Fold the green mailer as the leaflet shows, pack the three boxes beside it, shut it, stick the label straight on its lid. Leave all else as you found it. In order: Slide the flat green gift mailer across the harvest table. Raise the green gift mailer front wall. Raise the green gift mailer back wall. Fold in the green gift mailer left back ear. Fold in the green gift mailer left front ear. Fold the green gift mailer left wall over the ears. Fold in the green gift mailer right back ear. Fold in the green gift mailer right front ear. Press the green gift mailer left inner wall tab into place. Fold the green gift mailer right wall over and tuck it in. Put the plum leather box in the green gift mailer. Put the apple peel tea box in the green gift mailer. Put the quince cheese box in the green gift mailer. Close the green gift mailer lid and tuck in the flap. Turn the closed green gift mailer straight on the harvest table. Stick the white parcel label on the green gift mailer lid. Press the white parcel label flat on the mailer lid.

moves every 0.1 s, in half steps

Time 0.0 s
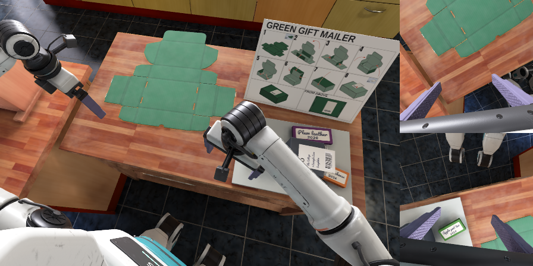C567 R514651289500600500417500556128e558594229 L401645336500600500583500444128e350589282

hold
hold
L499504504503502499500
L502510511506506499500
L503516517508510498500
L505522522513512499500
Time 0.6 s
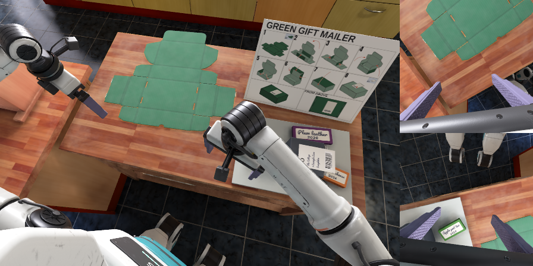C567 R514651289500600500417500556128e558594229 L401647339501600505579502439128e349591282

L509526530516516498500
L515530536518522498500e493522503
L522534543523526498500
L530534546527532499500
L545530549533538498500e493542507
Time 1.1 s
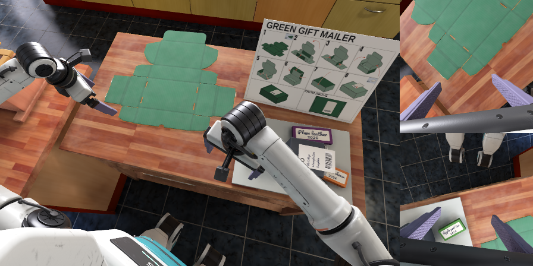C567 R514651289500600500417500556128e558594229 L407656350507597525562516423128e347598283

L561526550535544497500e493548510
L579520547540550498500e497548512
L599510542545556497500e502550516
L622494533551564495500e506554521
L643474520558568495500
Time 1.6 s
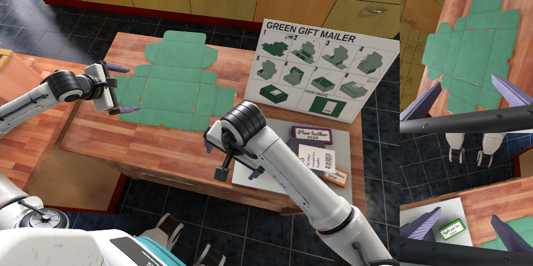C567 R514651289500600500417500557128e558594229 L434658361531579553518550415128e348613287

L656450507565570495500
L659422499574570494500e518540527
L644392500581566494500e516526523
L619370502587558493500e513510516
L592360503590550495500e509506511
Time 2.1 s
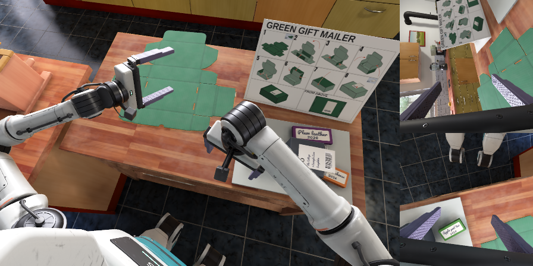C567 R514651289500600500417500556128e558594229 L472632361571530564484595474128e353623294

L567362496590542497500e504504508
L554370480593540501500e506500506
L546384459595538505500e506500506
L543408439597538509500e509502508
L540436421598540515500
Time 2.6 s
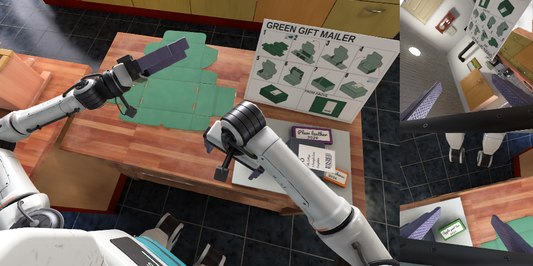C567 R514651289500600500417500556128e558594229 L486601350592486537486576564128e355623296

L535462408599540517500
L529484399601540521500
L523506400604538524500
L516514410603532525500
L511518426602526524500
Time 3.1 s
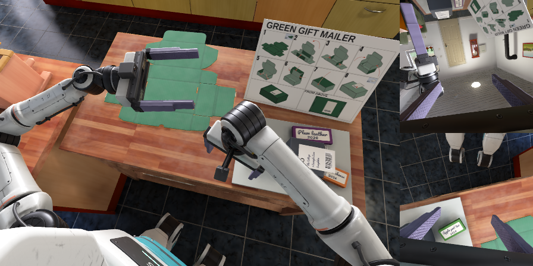C567 R514651289500600500417500556128e558594229 L492600324599494490509487599128e358622300

Re499500502 L505520446599522525500e516480515
L499526466595518527500e514476514
L494540479591518529500e517476514
Re500496500 L491564484587522536500e519476515
L487590484585528542500e522474514
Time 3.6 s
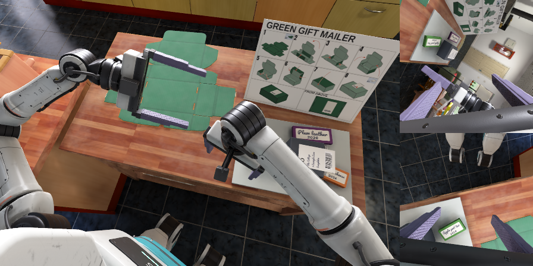C567 R514651289500600500417500556128e558594229 L491613316592536482540423550128e363616303

L477608485582534550500e522482517
L462612492576536552500e523480515
L451606501568536552500e520480513
L445592511561534552500e524478514
L442574522553532550500e523480513
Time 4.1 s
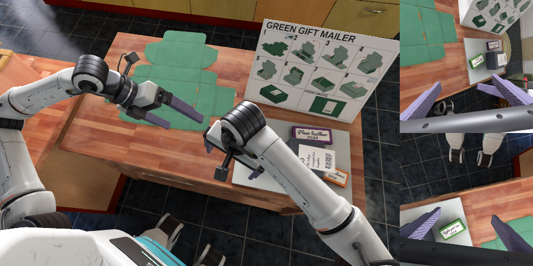C567 R514651289500600500417500556128e558594229 L479640316558581497579443479128e369610307

L442556529547528545500e518482509
L443540532542524542500e514482507
L447526532537520539500
L456516531531516533500
L463510526526512527500
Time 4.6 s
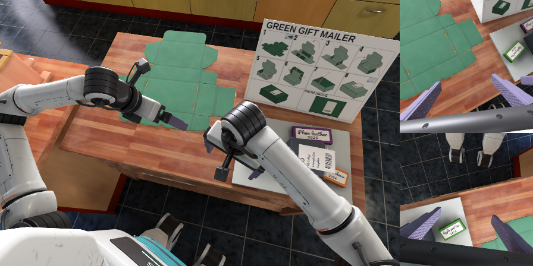C567 R514651289500600500417500556128e558594229 L465649325528594520584486448128e373606309

L468504522519510522500
L477500516513508516500
L486500510509504511500
L492500504
hold
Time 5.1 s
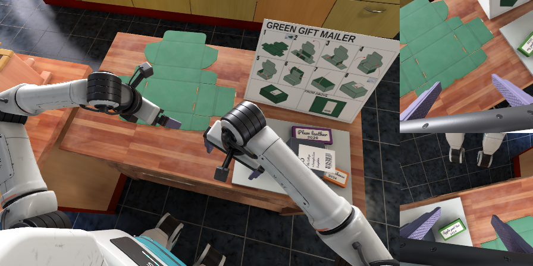C567 R514651289500600500417500556128e558594229 L461649328519594528582500443128e375605310

hold
hold
B498500502
B492500511
B483500523
L497500498 B473499536
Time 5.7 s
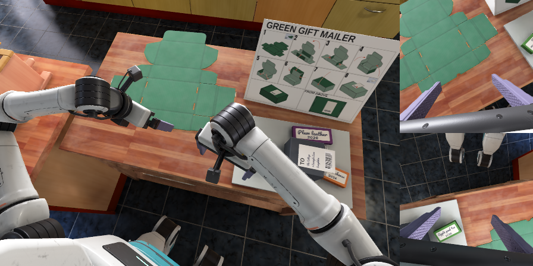C567 R507651288500600500415500553128e555594230 L452649325518594529585500448128e369605304

R496498499 B464498547
L497498498 B457498557
B452497564
B447497570
L498500499 B445496574
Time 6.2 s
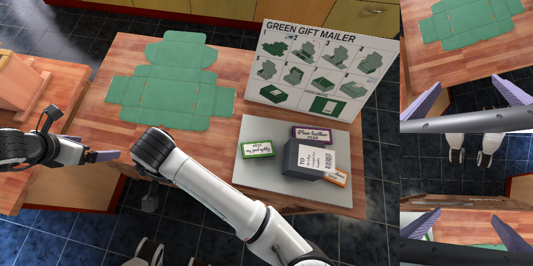C567 R471651275500600500405500531128e534594231 L409649298511594532595500469128e336605262

R498498499 B444496576
B445496574
B447497571
B451497565
L502500501 B457497558
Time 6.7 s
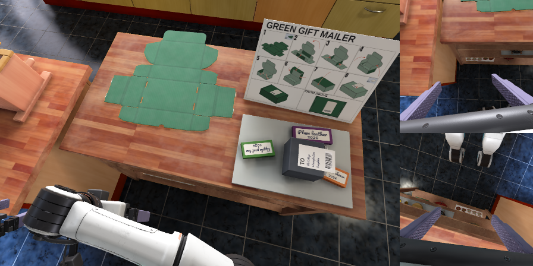C567 R436651251500600500400500504128e508594225 L371649256502594534600500496128e309605200

R503502499 L503500502 B464498548
R503502502 B472499538
B481500526
B491500513
R503502502 L502502504e503492502 B501500501
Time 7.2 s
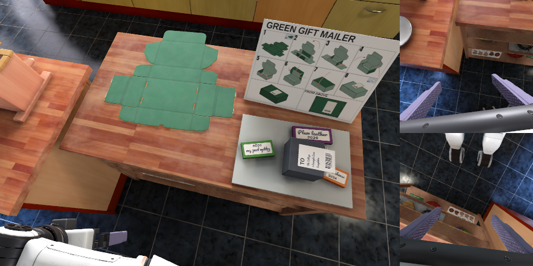C567 R425651239500600500400500494128e497594220 L359649238498594534600500506128e303605170

B511500494
L502500504 B522500489
B532499485
B542499481
B550499477
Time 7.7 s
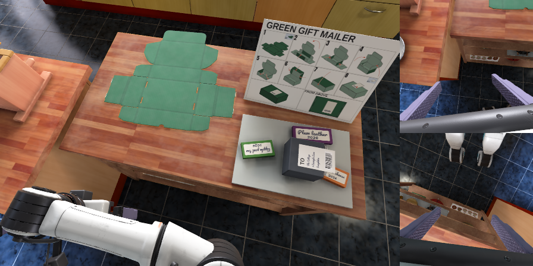C567 R431651256500600500400500499128e501594231 L365649258500594534600500501128e305604190

B556499473
B560499471
R502500501 L502500501 B564498470
B566498469
B565498468
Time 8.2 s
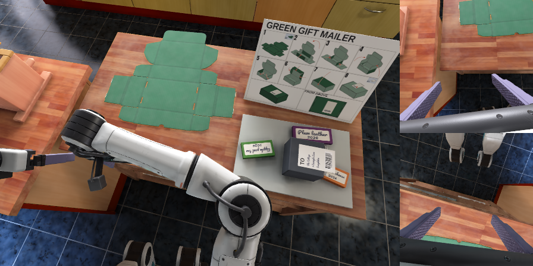C567 R446651291500600500401500511128e512594256 L380649300504594534599500489128e312604238

B563498469
B560498472
B554499475
B547499477
B538499481
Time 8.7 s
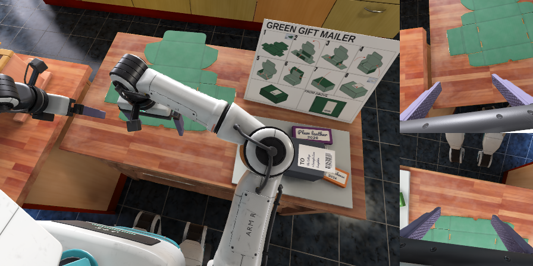C567 R461651319500600500402500521128e525594279 L397649335507594533598500480128e324604282

L499498497 B529499486
B519500491
B509500496
hold
hold
